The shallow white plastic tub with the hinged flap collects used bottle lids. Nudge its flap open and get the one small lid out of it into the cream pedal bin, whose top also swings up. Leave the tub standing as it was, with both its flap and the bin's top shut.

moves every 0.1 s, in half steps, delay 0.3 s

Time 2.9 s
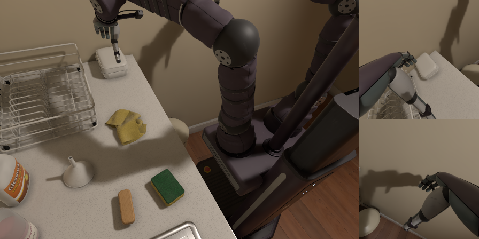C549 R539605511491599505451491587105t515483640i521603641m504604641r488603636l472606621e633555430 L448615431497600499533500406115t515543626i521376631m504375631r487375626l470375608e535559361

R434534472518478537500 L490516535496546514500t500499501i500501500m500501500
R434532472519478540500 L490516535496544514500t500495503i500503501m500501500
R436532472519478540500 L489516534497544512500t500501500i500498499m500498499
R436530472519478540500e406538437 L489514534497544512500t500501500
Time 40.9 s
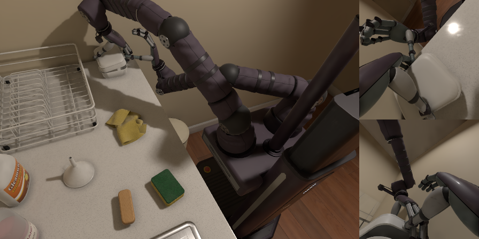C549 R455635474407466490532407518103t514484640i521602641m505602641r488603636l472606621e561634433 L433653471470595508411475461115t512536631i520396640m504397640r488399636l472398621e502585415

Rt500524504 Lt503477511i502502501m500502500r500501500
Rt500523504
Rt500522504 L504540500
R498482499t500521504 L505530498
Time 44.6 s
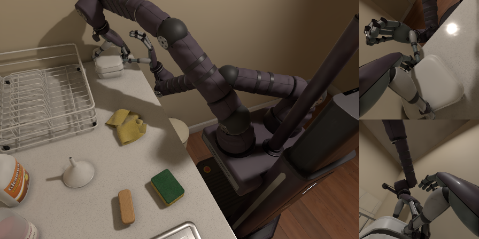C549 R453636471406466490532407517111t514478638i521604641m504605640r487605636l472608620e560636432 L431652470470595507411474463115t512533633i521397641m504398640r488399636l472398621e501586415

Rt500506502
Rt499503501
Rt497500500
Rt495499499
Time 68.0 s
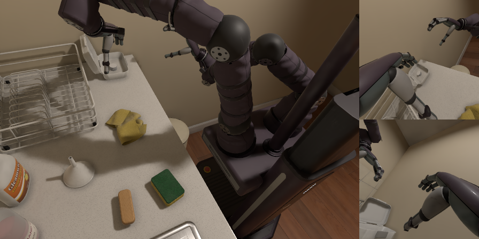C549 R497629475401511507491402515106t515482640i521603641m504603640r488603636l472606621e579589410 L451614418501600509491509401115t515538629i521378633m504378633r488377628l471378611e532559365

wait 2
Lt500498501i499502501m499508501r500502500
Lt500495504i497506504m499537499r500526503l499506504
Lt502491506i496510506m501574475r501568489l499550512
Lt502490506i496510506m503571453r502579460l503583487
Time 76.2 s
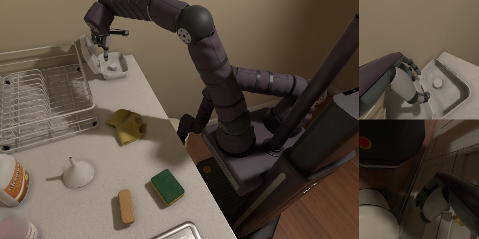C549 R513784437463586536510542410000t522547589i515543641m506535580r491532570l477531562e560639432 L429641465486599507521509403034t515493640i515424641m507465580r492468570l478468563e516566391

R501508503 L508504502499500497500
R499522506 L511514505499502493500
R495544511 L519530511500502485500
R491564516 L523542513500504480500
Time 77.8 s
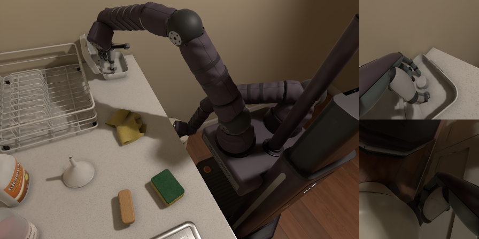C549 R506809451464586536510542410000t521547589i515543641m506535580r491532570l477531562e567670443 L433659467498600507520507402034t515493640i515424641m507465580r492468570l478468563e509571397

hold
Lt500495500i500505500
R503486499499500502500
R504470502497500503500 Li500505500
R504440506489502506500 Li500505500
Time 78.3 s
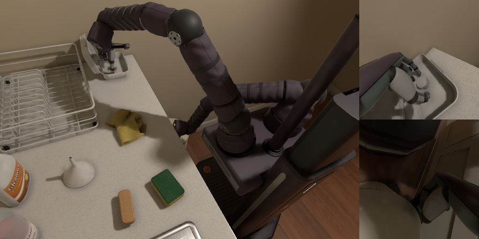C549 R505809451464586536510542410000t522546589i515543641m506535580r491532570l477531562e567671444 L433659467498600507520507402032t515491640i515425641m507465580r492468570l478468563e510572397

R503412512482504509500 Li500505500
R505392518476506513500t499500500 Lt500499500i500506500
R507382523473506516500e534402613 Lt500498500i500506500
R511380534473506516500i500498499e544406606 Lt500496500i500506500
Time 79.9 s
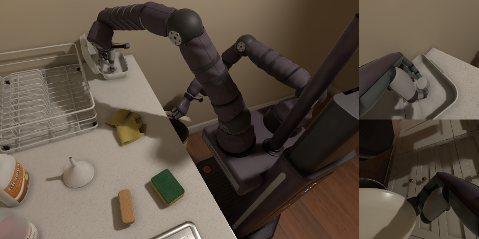C549 R511752478440580497493491401000t521547589i516541640m506535580r491532570l477531562e590630488 L433659468498600507520507402016t515483639i514441640m507465572r492467563l478467557e509571396

hold
Li503515495m500498498r500499498l499499498
hold
Ri500499500 Lm500498499r500498499l499499499
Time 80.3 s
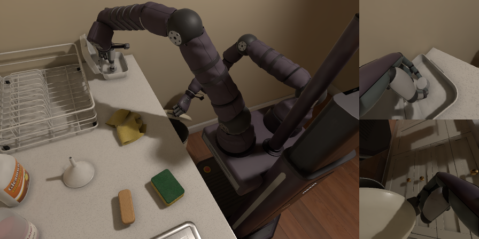C549 R511751479440580496492490401000t521547589i516542641m506535580r491532570l477531562e590630489 L433659467498600507520507402016t515483639i514441640m507465568r491466560l478466553e509571396

hold
R498498499
Ri500500499
hold
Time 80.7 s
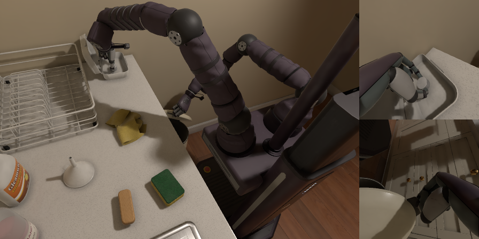C549 R511751479440580496492490401000t521547589i516542641m506535580r491532570l477531562e590630489 L433659467498600507520507402017t515483639i516441640m507462566r491464558l477465552e509571396

R503498499
hold
Ri500501500
L503490499
Ri500501501 L503478499
Ri500500501 L504452500
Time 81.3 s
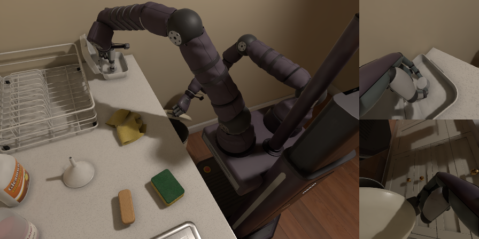C549 R511751479440580496492490401000t521547589i516542640m506535580r491532570l477531562e590630489 L433659467498600507520507402017t515483639i516441640m507462566r491464558l477465552e509571396

L504424500
L524416505498500499500
L558434513492498498500
Ri499499499 L594466526486496496500
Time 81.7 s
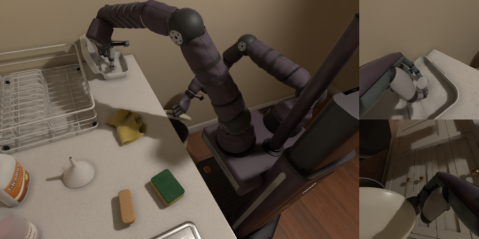C549 R511751479440580496492490401000t521547589i516543641m506535580r491532570l477531562e590630489 L433653468498600507520507402017t515483639i516441640m507462566r491464558l477465552e511570395

L619498533482494496500
Ri500499499 L629518535480494495500
L634528535480494495500
L634534533480492495500
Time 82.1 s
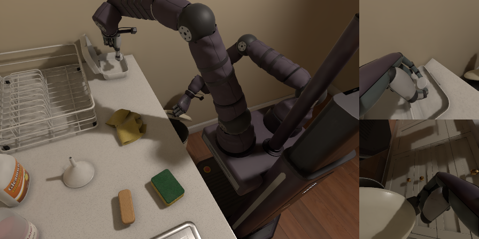C549 R511751479440580496492490401000t521547589i515543641m506535580r491532570l477531562e590630489 L446645471500600501522500403017t515483639i516441640m507462566r491464558l477465552e519564392

L632542528480492495500
L628552519480492495500
L621566510478494494500
L610582496478494494500
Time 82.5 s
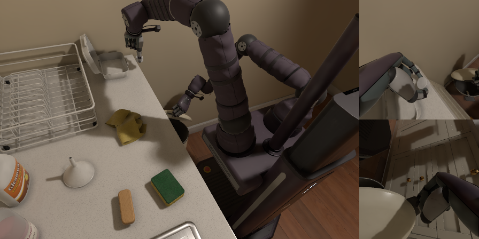C549 R511751479440580496492490401000t521547589i516542640m506535580r491532570l477531562e590630489 L466650476503599490526490404017t515483639i516441640m507462566r491464558l477465552e524561390

L597596481478494494500
L579606468479492493500
L564612457479492493500
L554616450481494493500
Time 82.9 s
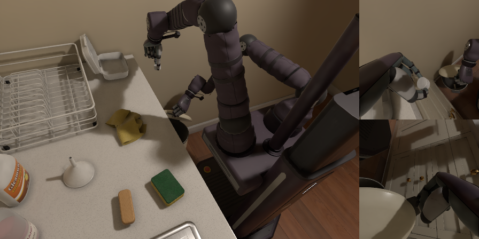C549 R511751479440580496492490401000t521547589i516543640m506535580r491532570l477531562e590630489 L488664476507597476529475408017t515483639i516441640m507462566r491464558l477465552e529560394

Ri500499500 L549618446481494493500
L548618445483496494500
L545620446485496495500
L544620443488496497500
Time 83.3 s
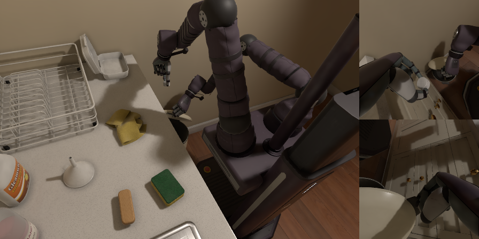C549 R511751479440580496492490401000t521547589i516543640m506535580r491532570l477531562e590630489 L498682469512593466531464412017t515483639i516441640m507462566r491464558l477465552e531561400

L542620442493496497500
L542618442496496498500
L540618441
L540618441504498502500
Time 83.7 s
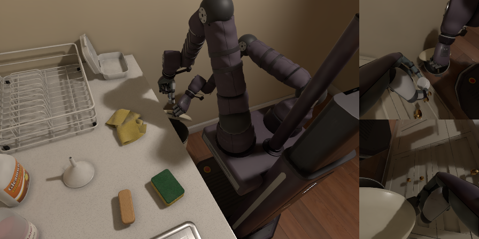C549 R511751479440580496492490401000t521547589i516543641m506535580r491532570l477531562e590630489 L506706458516589458532455417017t515483639i516441640m507462566r491464558l477465552e532567418

L538618441507498503500
L536620442511498505500
L534622445515500507500
L533626458520500509500
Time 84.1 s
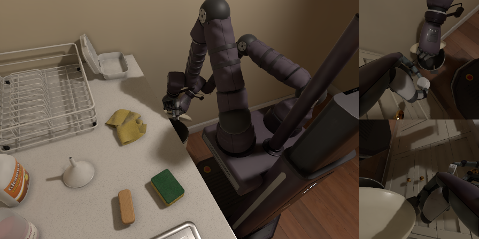C549 R511751479440580496492490401000t521547589i516542641m506535580r491532570l477531562e590630489 L513727448517589459533455417017t515483639i516441640m507462566r491464558l477465552e534578436

L530630474525500512500
L523628497534500513500
L515624525539500516500
L507612547544500518500
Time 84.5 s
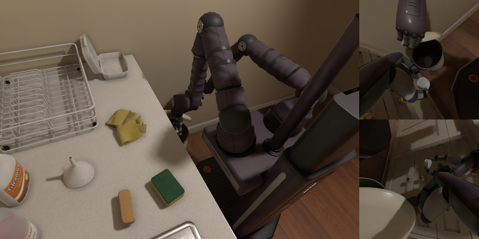C549 R511751479440580496492490401000t521547589i516542641m506535580r491532570l477531562e590630489 L518749441513594468536465413017t515483639i516441640m507462566r491464558l477465552e536601455

L500600566546500519500
L496592575546500519500
L493590583544500518500
L492594580539500516500
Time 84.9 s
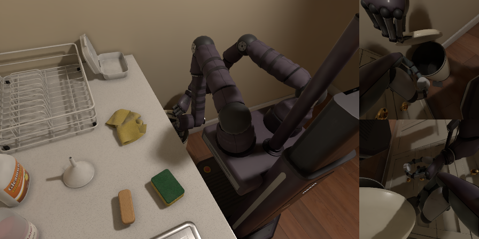C549 R511751479440580496492490401000t521547589i516542641m506535580r491532570l477531562e590630489 L519770448503600491538490408017t515483639i516441640m507462566r491464558l477465552e534630464

L490596575532500512500t502484497
L490600566523500508500
L487602558515500505500
L486600549e504594478
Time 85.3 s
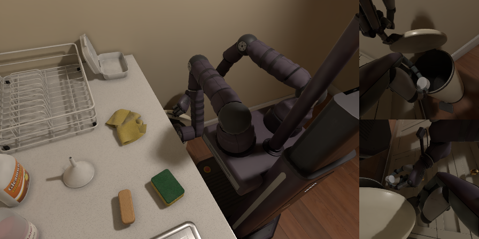C549 R511751479440580496492490401000t521547589i516542641m506535580r491532570l477531562e590630489 L518786463494599514537515408017t515483639i516441640m507462566r491464558l477465552e533652464

L487598542
L490584535
L492564527
L494538517
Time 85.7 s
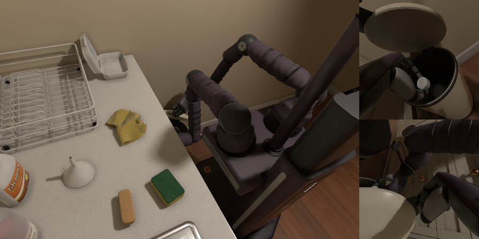C549 R511751479440580496492490401000t521547589i516542641m506535580r491532570l477531562e590630489 L515804472492598520537522410017t516483639i516441640m507462566r491464558l477465552e533669460

L498518508
hold
hold
hold
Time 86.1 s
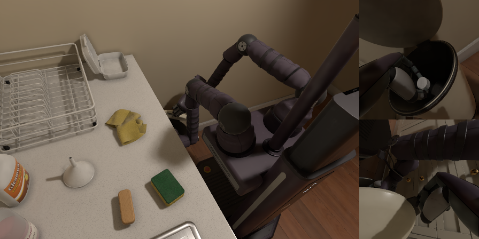C549 R511751479440580496492490401000t521547589i516542641m506535580r491532570l477531562e590630489 L514813476492598520537522410017t516483639i516441640m507462566r491464558l477465552e534677457

hold
hold
L498498499
L497498501
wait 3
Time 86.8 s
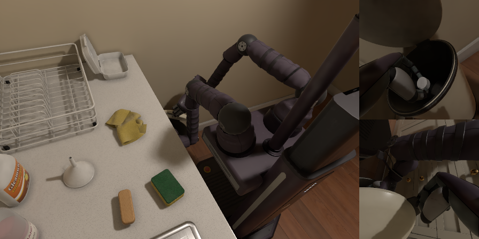C549 R511751479440580496492490401000t521547589i516542641m506535580r491532570l477531562e590630489 L514813476492598520537522410017t516483639i516441640m507462566r491464558l477465552e534677457

Lt501488498i501512496
Lt500496500i500504499
Lt500501500i500499500
Lt500503500i500497500
Lt500505500i500495500
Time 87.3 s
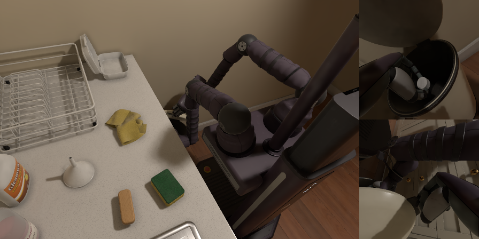C549 R511751479440580496492490401000t521547589i516542641m506535580r491532570l477531562e590630489 L514813476492598520537522410017t516483639i515441641m507462566r491464558l477465552e533677457

Lt500509500i500486500m500502506r500502505l501502505
Lt500505500i500489500m500503509r500502506
Lt499500500m500502509r500502507l500501506
Lm500500507r500502506l500501506
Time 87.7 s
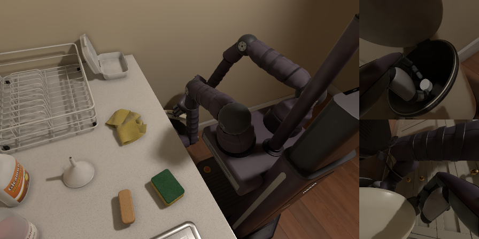C549 R511751479440580496492490401000t521547589i516542641m506535580r491532570l477531562e590630489 L514813476492598520537522410027t516490640i515433641m507463567r491464559l477465553e533677457

Lm500500505r501502505l500502505
Lr500501504
Lr500500502
Lr500500501l500500501
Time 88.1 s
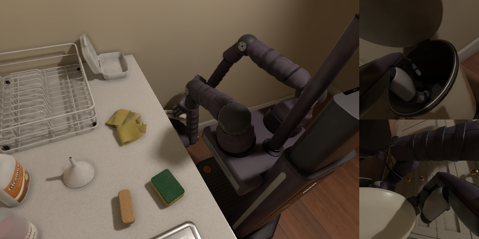C549 R511751479440580496492490401000t521547589i516542641m506535580r491532570l477531562e590630489 L514813476492598520537522410030t515490640i515426641m507465578r491468568l477468561e533677457

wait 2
Ri500500499 L503486495t500489500i500512500
L503470488
L508442477i500506500
Ri500499500 L511418467t500498500i500503500
L513398458498500499500t500498500
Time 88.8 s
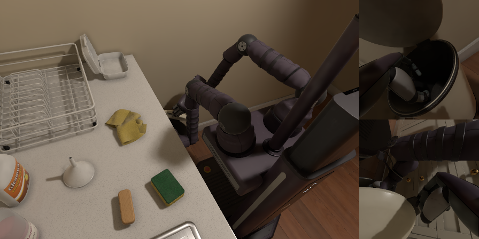C549 R511751479440580496492490401000t521547589i516542640m506535580r491532570l477531562e590630489 L514813476492598520537522410025t515487640i515429641m507465579r491468570l477469563e533677457

L514390451495500497500t500497499i500507498r500500499l500500499e501404527
L515388443489500495500t500499500i500501500r500501500l501500500e504398524
L514388436481500493500r500500501
L512394426472500489500r500500501
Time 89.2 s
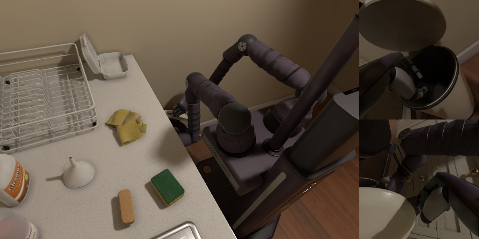C549 R511751479440580496492490401000t521547589i516542640m506535580r491532570l477531562e590630489 L515798470492598520537522410012t515478640i515439641m507465579r491468570l477469563e533662462

L510400421463500485500
L510406416457500483500l499500500
L508404420456500482500
L503396431456500482500e511350476
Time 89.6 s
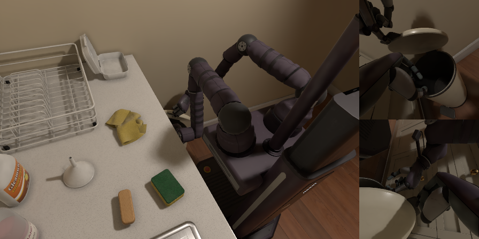C549 R511751479440580496492489401000t521547589i516542640m506535580r491532570l477531562e590630489 L518782460495599511538512408011t515478640i515439641m507465579r491468571l478469563e533648464

L498386446456500482500
L490376469459500483500
L482368492465500486500
L474368519472500489500
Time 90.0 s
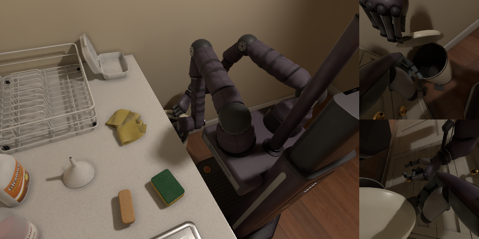C549 R511751479440580496492489401000t521547589i516542640m506535580r491532570l477531562e590630489 L519763444507598483537482409011t515478640i515439641m507465579r491468571l477469563e534617461

L468368536479500493500
L466372550483502494500
L464374554488502497500
Ri499500500 L462376558493502497500
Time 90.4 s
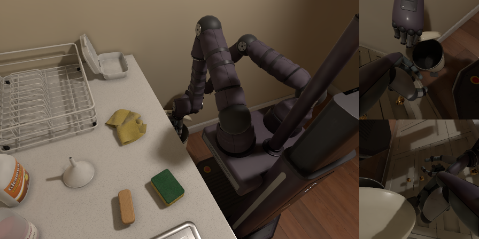C549 R511751479440580496492489401000t521547589i516542640m506535580r491532570l477531562e590630489 L517741442515592464535461415011t515478640i515439641m507465579r491468571l477469563e535588446

L461376555
L462374553
R501500498 L461374550502500501500
R499506488503500499500 L462374549507502503500
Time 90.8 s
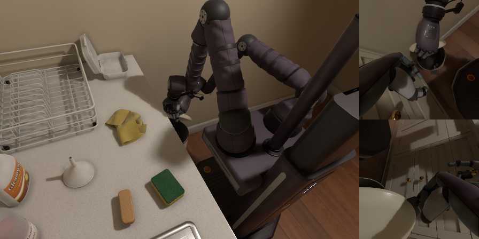C549 R511751479440580496492489401000t521547589i516543641m506535580r491532570l477531562e590630489 L510719451517589459533455417011t515478640i515439641m507465579r491468571l477469563e533571426

R497514479506498496500 L460374548511502505500
R491532456512496492500 L459374545513504506500
R488550440520496490500i500499500 L458376544515502507500
R484568424526494488500i500499500 L458376542517502506500
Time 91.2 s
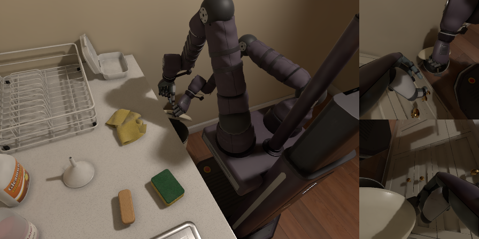C549 R511752478440580497492490401000t521547589i515543641m506535580r491532570l477531562e589630488 L503698460516591461533458416011t515478640i515439641m507465579r491468571l477469563e532563409

R485578423527494484500i500499500 L460376543519502507500
R483586426529494485500i500501500 L457374542519504507500
R487592432529494485500i500501500 L455376541519504507500
R488598440529494485500 L447378533520502509500
